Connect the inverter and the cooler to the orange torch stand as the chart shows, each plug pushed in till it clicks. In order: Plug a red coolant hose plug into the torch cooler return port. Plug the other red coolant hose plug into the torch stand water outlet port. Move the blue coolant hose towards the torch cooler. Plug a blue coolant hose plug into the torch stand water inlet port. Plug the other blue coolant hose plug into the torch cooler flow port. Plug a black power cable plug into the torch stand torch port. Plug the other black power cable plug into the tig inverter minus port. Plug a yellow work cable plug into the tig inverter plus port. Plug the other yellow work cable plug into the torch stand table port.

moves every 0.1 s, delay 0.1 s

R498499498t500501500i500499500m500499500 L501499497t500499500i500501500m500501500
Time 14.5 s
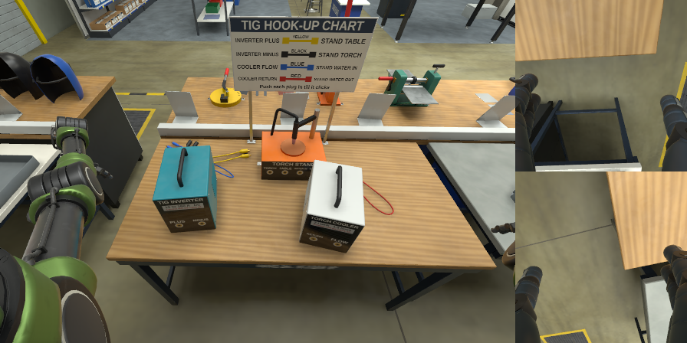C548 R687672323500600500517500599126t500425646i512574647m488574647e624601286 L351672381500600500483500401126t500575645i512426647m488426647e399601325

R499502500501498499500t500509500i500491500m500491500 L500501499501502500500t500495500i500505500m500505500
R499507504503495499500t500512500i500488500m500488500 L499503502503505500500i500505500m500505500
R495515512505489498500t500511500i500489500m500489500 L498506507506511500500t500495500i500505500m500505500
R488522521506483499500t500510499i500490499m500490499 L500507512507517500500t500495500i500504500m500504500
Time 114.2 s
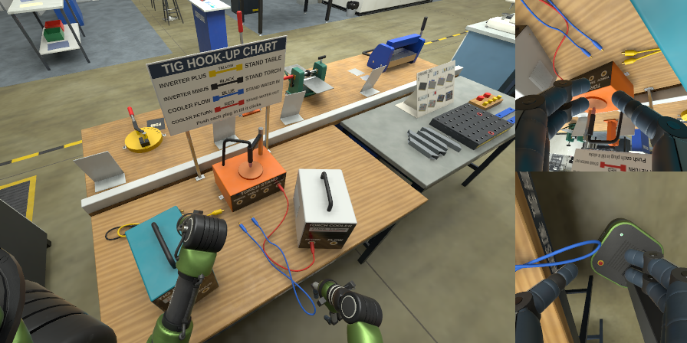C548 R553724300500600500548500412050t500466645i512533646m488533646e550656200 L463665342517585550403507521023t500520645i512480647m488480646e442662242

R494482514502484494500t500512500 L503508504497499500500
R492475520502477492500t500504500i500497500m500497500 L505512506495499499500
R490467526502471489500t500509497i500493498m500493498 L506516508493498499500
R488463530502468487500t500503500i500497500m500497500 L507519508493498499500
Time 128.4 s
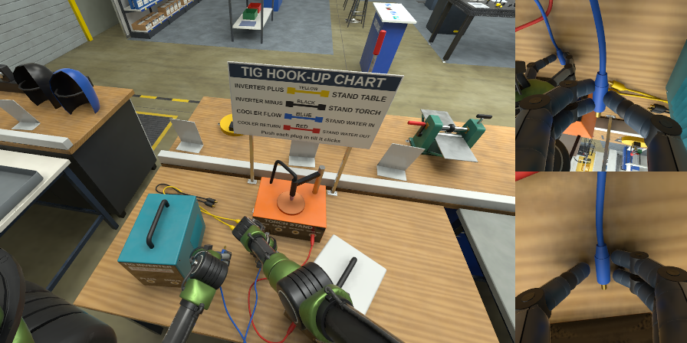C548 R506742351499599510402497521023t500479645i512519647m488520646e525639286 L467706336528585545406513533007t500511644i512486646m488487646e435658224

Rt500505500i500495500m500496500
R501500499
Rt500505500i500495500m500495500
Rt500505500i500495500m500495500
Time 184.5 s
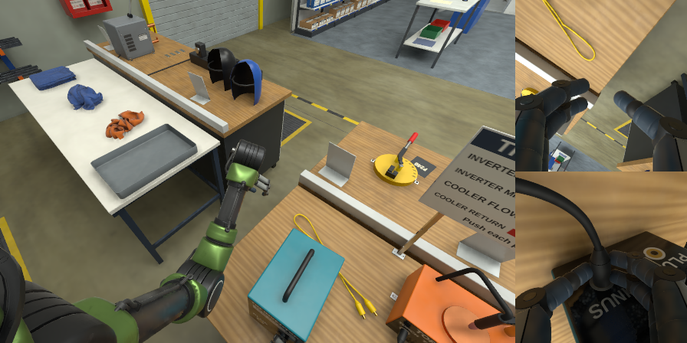C548 R517731273475584548428450549014t500484644i512516646m488515646e590653213 L500669380541590517412534532027t500523646i512479646m488478647e463651293

R498500496t500509497i500493498m500493498
R498500496500500500500t500499500i500501500m500501500
Rt500498500i500502500m500502500
Rt500497500i500503500m500502500
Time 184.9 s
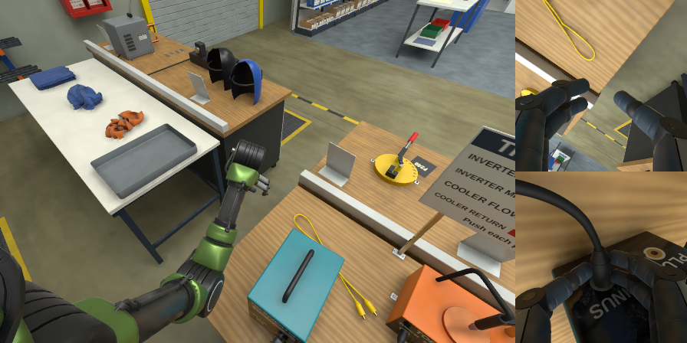C548 R516731272475584549428450549018t500482644i512518646m488517647e590653213 L499669379540590516412534532027t500523646i512479646m488478647e462651292

Rt500496500i500503500m500503500
Rt500494501i500505500m500506500
hold
hold
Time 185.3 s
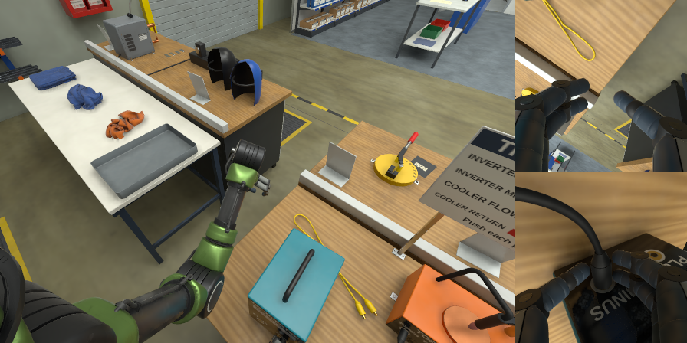C548 R516731272475584549428450549025t500478644i512521646m488520647e590653214 L499669379541590517412534532027t500523646i512479646m488478647e463651293

Ri500502500
R499499499 Lt500501500i500498501m500499500
R499496497
R500493495
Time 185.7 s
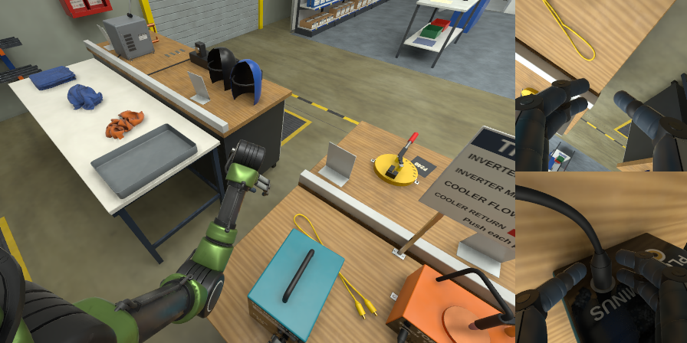C548 R516731272475584548428450549032t500475645i512524646m488524647e590653213 L499669379541590516412534532027t500523646i512478647m488478647e463651292

R502487490501500502500 L501499497500501500500
R503480484501501505500 L503499495501502499500
R505474479502504511500 L508499491501504499500
R506471475502507517500 L512499486502506498500
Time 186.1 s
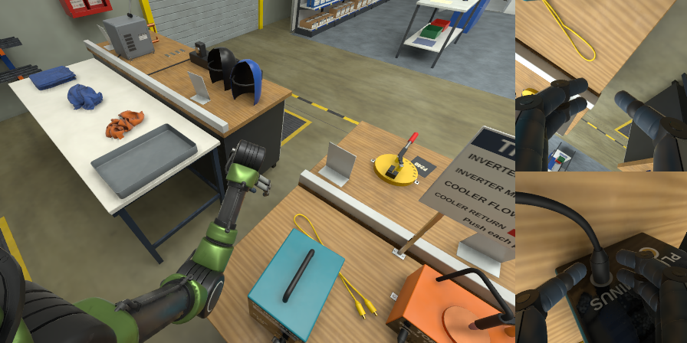C548 R516726268473583549430448549032t500475645i512524646m488524647e597650214 L500669378541590516412534533029t500523646i512478647m488478647e463651292

R509471475501510524500 L517498481503508497500
R511472476500513527500t500499500 L520498477504509497500
R512473477496517527500t500504499i500497499m500496499 L522497475504510497500
R512475478492519526500t500501500i500498500m500498500 L523497474504511497500
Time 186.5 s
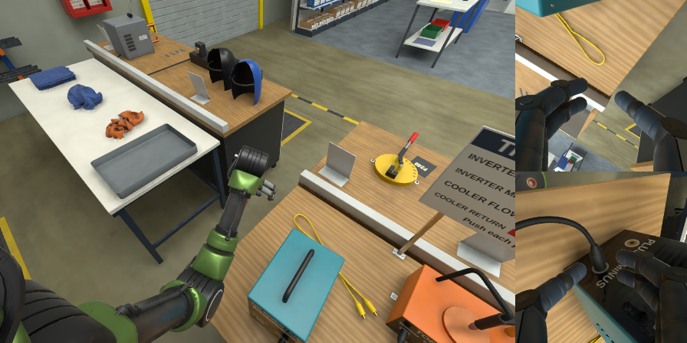C548 R519717261460574554449433554032t500475645i512524646m488524647e610641213 L505669373545588516416535541029t500523646i512478647m488477647e463653288

R512478478488521522500t500506499i500495499m500495499 L523497474505511496500
R510481477484522518500t500498501i500501501m500501501 L523498474505511496500
R507487477482521513500t500505499i500496499m500496499 L521499475506510496500
R505493478481518509500t500498501i500501501m500502501 L519499478505509497500
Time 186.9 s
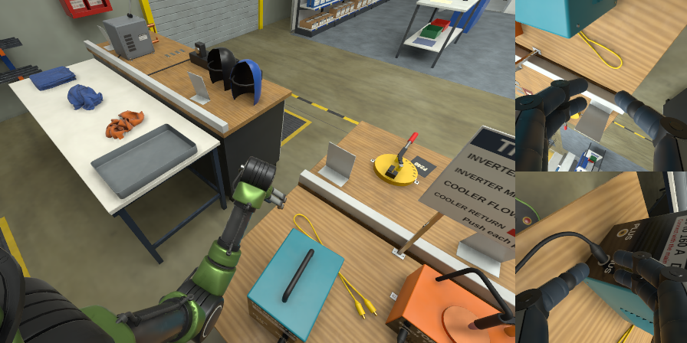C548 R523709254454569556484431571025t500479644i512521646m488521646e623629215 L513668365550586514423535553029t500523646i512477647m488477647e462656282

R504498482485514505500 L514499483504507498500
R502499486489509503500 L510499487503505499500
R500500491494505501500i500501500m500501500
hold
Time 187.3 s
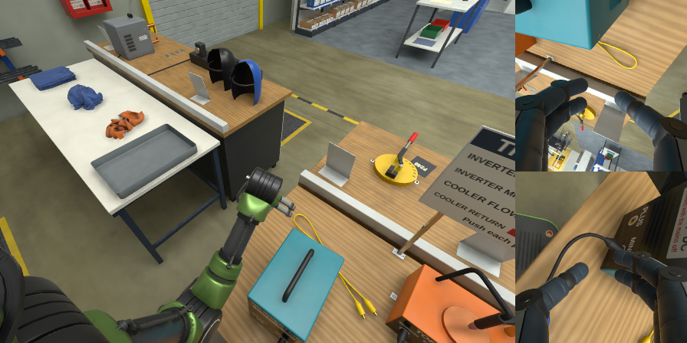C548 R525707248459576550504447584028t500477645i512522647m488522647e626625213 L520668358553584514430534562029t500523646i512477647m488477647e461657276

R498500498499500500500
hold
hold
hold
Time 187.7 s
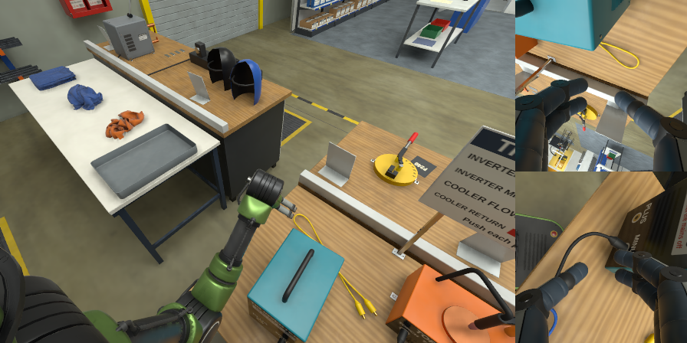C548 R525707247459577549505448585028t500477645i512522647m488522647e626625212 L520668358553583514430534563029t500523646i512477647m488477647e461657276

hold
L499499499
L499499499
R499501499
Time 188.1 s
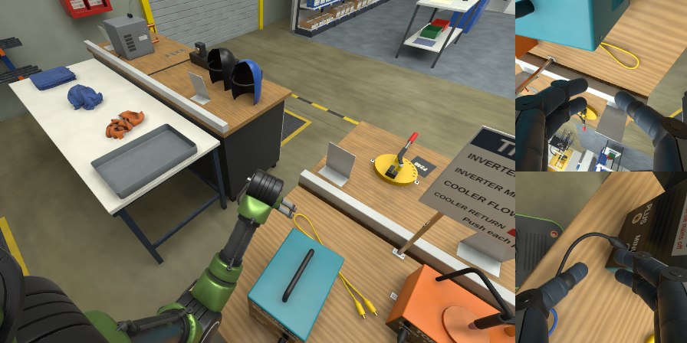C548 R525707247459577549505448585028t500477645i512522647m488522647e626626212 L520668358553583514430534563029t500523646i512477647m488477647e461657276

R499501499
L498499498
hold
hold
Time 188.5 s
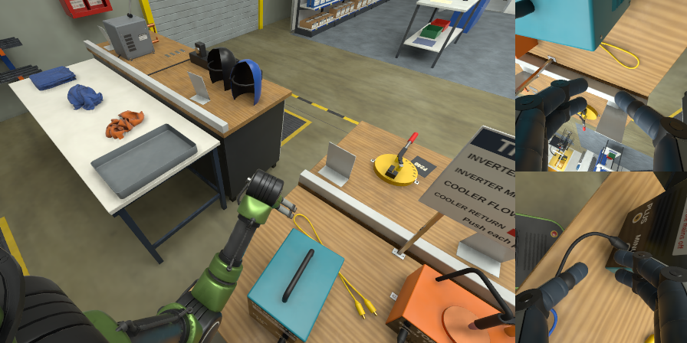C548 R525708247459577549505448585028t500477645i512522647m488522647e626626212 L520668358553583514430534563029t500523646i512477647m488477647e461657276

hold
B498497497
B494488487
B488474473
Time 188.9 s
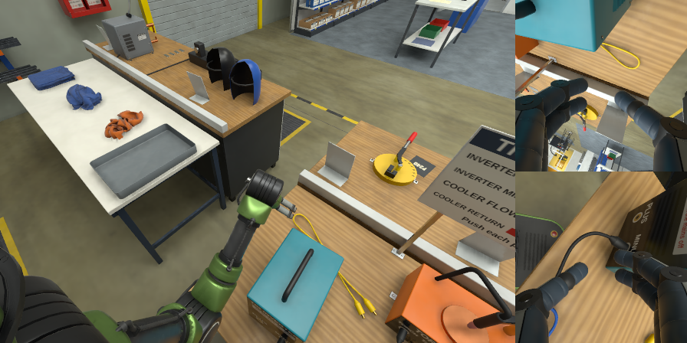C548 R525708247459577549505448585028t500477645i512522647m488522647e626626212 L520668358553583514430534563029t500523646i512477647m488477647e462657275

B482462460
B477453451
B474449447
B474449447
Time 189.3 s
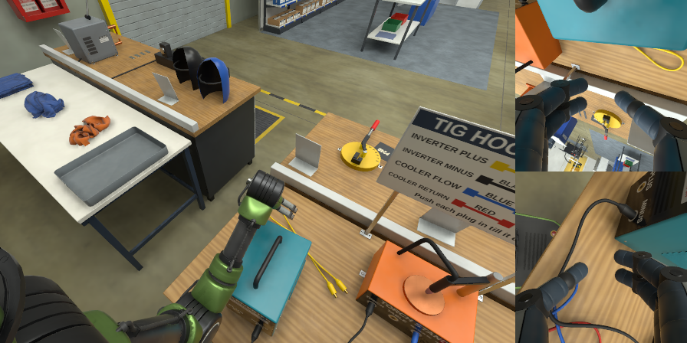C548 R526708246459577549505448585028t500477645i512522647m488522647e625625215 L521668357553583514430534563029t500524646i512477647m488477647e459657275

B476454451
L493500501500500499500 B481463459
B487475472
B494488486
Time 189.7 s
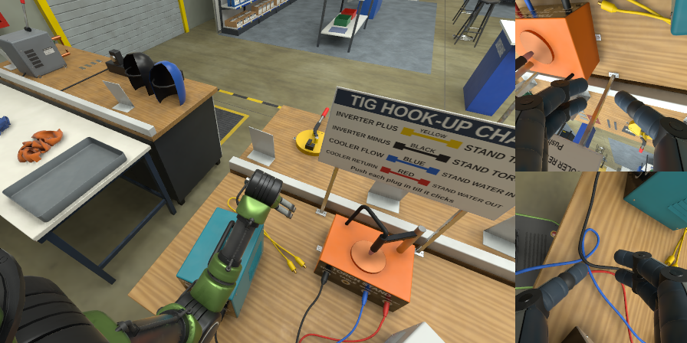C548 R523708248458576550505448585028t500477645i512522647m488522647e621626216 L518667359553584515430533563029t500524646i512477647m488477647e456658278

hold
hold
hold
hold
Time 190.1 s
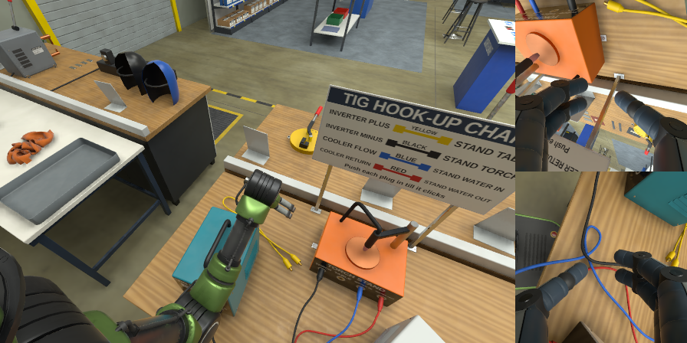C548 R525708247459577549505448585028t500477645i512522647m488522647e626626211 L520668358554583514430534563029t500524646i512477647m488477647e462658275

hold
hold
hold
hold
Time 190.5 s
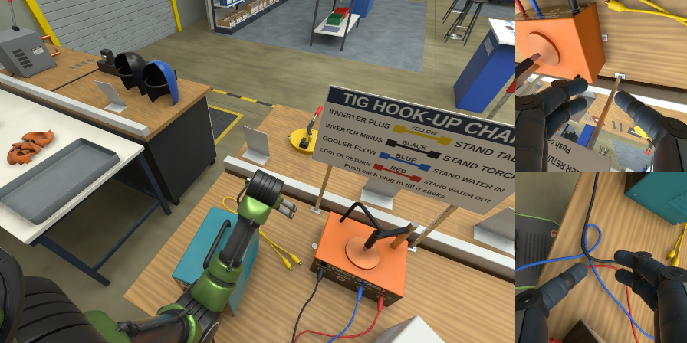C548 R525708247459577549505448585028t500477645i512522647m488522647e625626212 L520668358553583514430534563029t500524646i512477647m488477647e461658276

hold
hold
hold
hold
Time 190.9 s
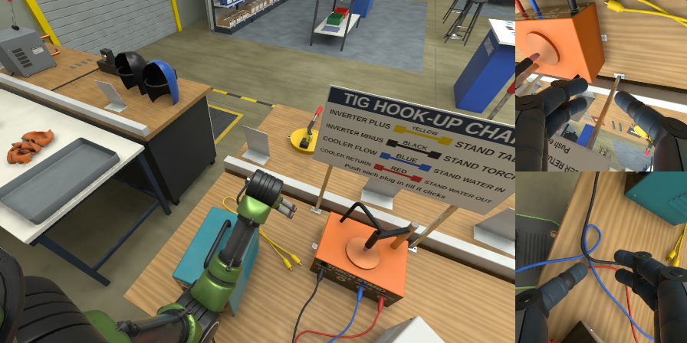C548 R525708247459577549505448585028t500477645i512522647m488522647e626626211 L520668358554583514430534563029t500524646i512477647m488477647e462657276

R500499500500501500500 L500501499500497499500
R500499502500503501500 L500504499499492498500
R500499506501506501500 L500509500497485495500
R501499509501508501500 L501514500495478493500
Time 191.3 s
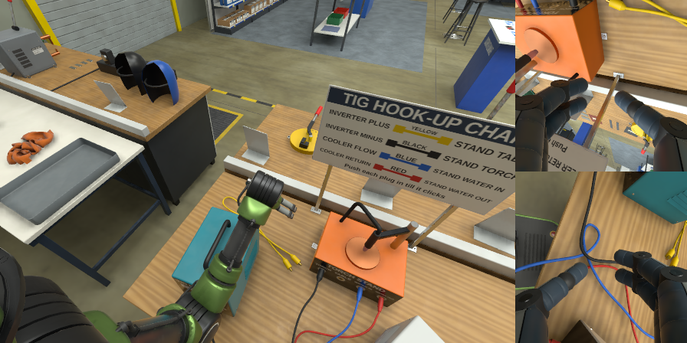C548 R525708248459577550507448585028t500477645i512522647m488522647e624625208 L520669358554583516427536559029t500524646i512477647m488477647e461658275

R502499513501511501500 L503518502494472491500
R504499515500512502500 L504521502493468490500
R504499516501513502500 L505522501493466490500
R504499517500513502500 L505522500493465490500
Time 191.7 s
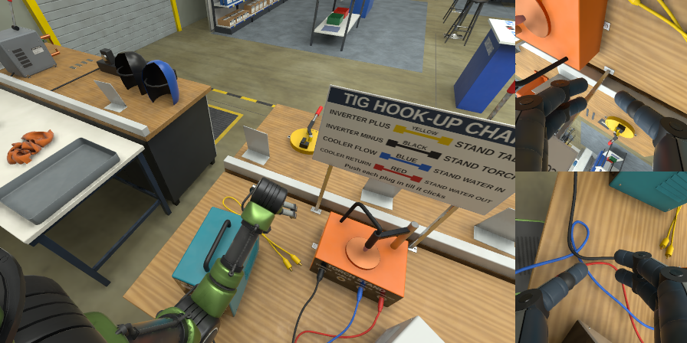C548 R527707252465576555519448583028t500477645i512522647m488522647e618626194 L522675359555579529417547530029t500524646i512477647m488477647e461658273

R504499517500513501500 L505522500493465490500
R505500519499513501500 L505522501494465490500
R505500519499512501500 L504521500494465490500
R505500521499512501500 L505521500493464490500
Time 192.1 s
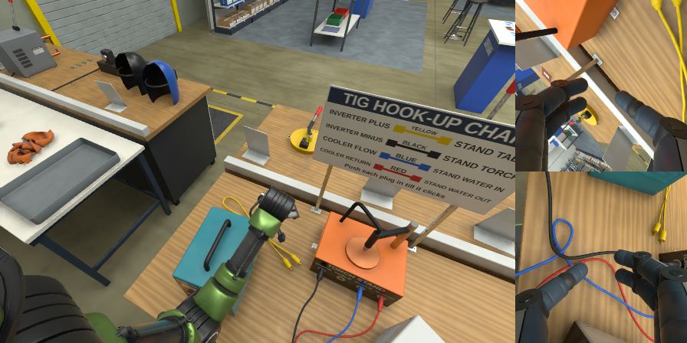C548 R529707259472575560532448579028t500477645i512522647m488522647e599627175 L524683360549575545419558491029t500524646i512477647m488477647e461658273

R506500521498512500500 L505520500493464491500
R507500521497511500500 L505520499493464491500
R508500521497511500500 L505519499493465492500
R508500521496511500500 L505519498493465492500
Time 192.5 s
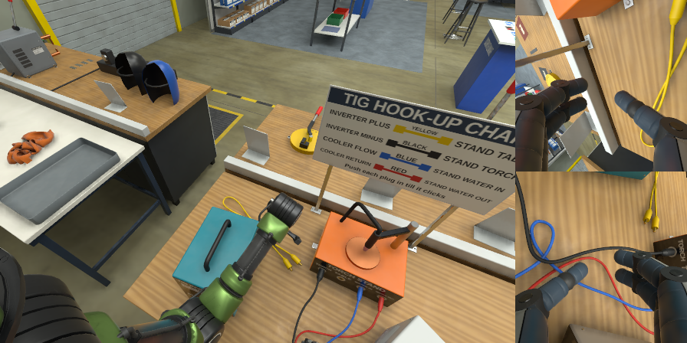C548 R531708267480577561543451576028t500477645i512522647m488522647e581631168 L526690360535575557438564454029t500524646i512477647m488477647e463658273

R508499522496510500500 L504518497493464492500
R508499523496510499500 L504517497493464492500
R509499523496510499500 L504516496492464492500
R509499523495509499500 L505515496492464492500
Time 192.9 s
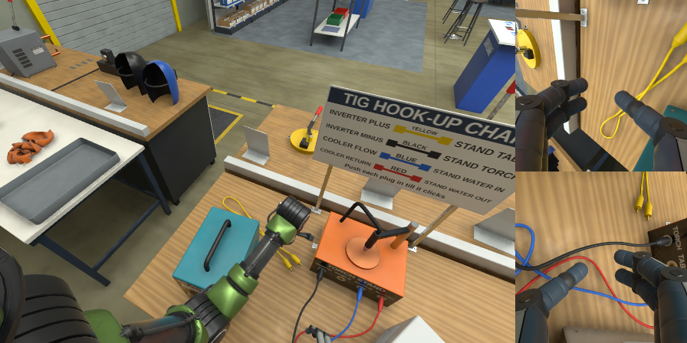C548 R535707274488579560552454572028t500477645i512522647m488522647e567637170 L527696360516577561469563429029t500524646i512477647m488477647e466657275

R509499523495509500500 L505515495492464493500
R509498523495509500500 L505515495492464493500
R509498522495509500500 L504514495492465493500
R509498522496508500500 L504513494492465493500
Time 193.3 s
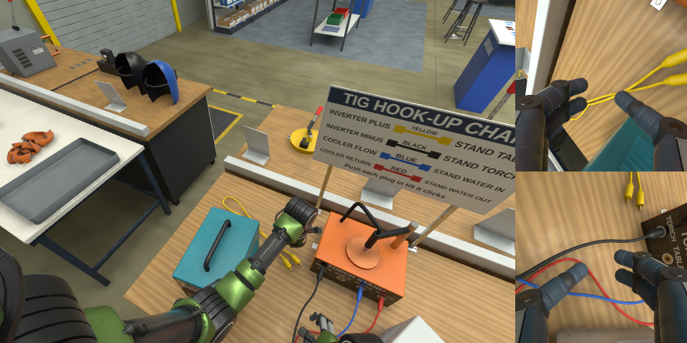C548 R538707282494583556560458568028t500477645i512522647m488522647e560643177 L529702358497582557508557418029t500524646i512477647m488477647e470655278

R510499522496508500500 L504513494492465493500
R510499522496508500500 L504513494491464493500
R510498522495508500500 L504513495491464493500
R510498522496508501500 L504512495491464493500
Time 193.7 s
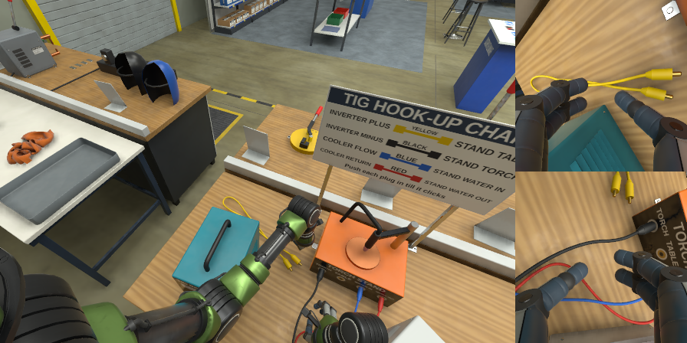C548 R542707290499586552566462564028t500477645i512522647m488522647e555649185 L530707356482588544546547425029t500524646i512477647m488477647e473653281

R511498522496508501500 L504512494491465494500
R511499521496508501500 L504512494491465494500
R511499521496507500500 L504513494491465494500
R511498521496507500500 L504512495492464493500
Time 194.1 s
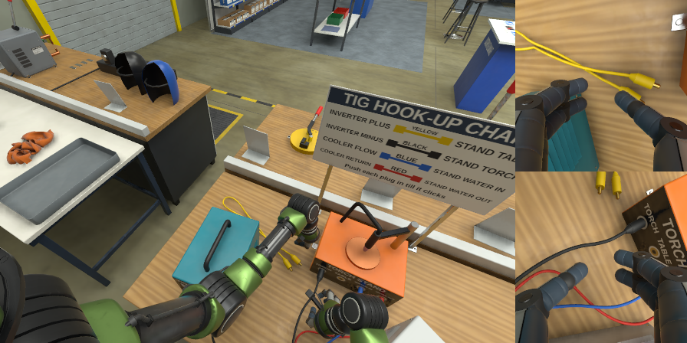C548 R546707297503588547573466560028t500477645i512522647m488522647e552654194 L532712354474593524577535447029t500524646i512477647m488477647e475651285

R511498520496507500500 L503512495492464493500
R511498520496507501500 L503513495491464493500
R510499520496507501500 L503513495491465494500
R510499520497507501500 L503513495491465494500
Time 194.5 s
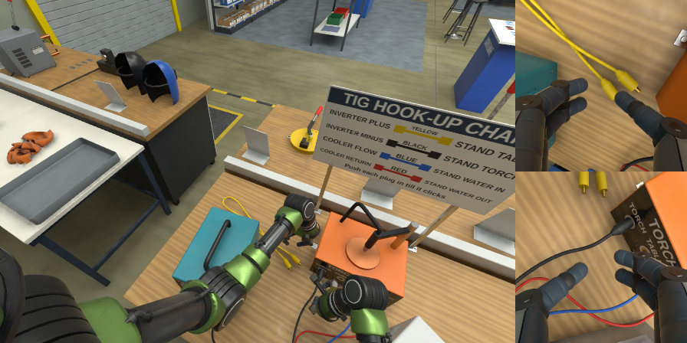C548 R550706305506590542578469555028t500477645i512522647m488522647e552658204 L533716352475597502595525481029t500524646i512477647m488477647e476650287

R511499520497507500500 L504512495491465494500
R511499520497507500500 L503512495491465494500
R511499520496507500500 L503513495490465494500
R510500519496507501500 L503513495490465493500
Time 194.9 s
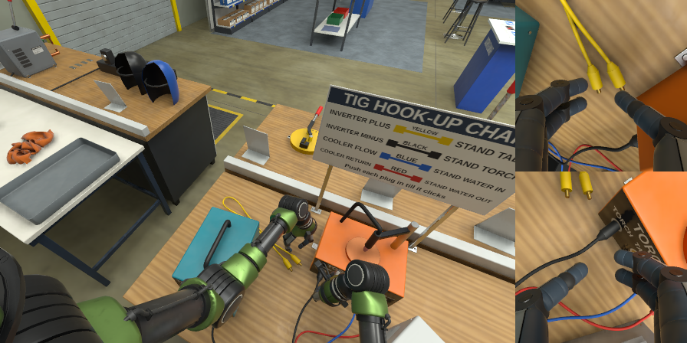C548 R555706313509592537583472549028t500477645i512522647m488522647e552661215 L535721350486597480595518525029t500524646i512477647m488477647e474650289

R509500518497506501500 L503513496491467494500
R508500516498505501500 L502512496492470494500
R506500512498504500500 L502509497494478496500
R504500508 L501506497496484497500
